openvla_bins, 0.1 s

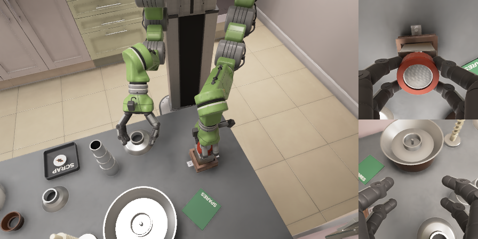R -129 65 721, -2 98 21, -100 -3 5, 68, tips 18 -42 147, 18 42 147, -18 42 147, -18 -42 147. L 92 99 805, 3 57 82, 23 80 -56, 40, tips 20 27 146, 18 -29 146, -18 -27 146, -18 26 146. Base. Camera 828, -2 -57 -82

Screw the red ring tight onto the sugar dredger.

128 128 128 128 128 128 137 128 128 128 128 128 128 128 128 128 128 128 128 128 128 128 128 128 128 51 129 142 136 127 109 141 127 110 141 127 145 140 128 128 128
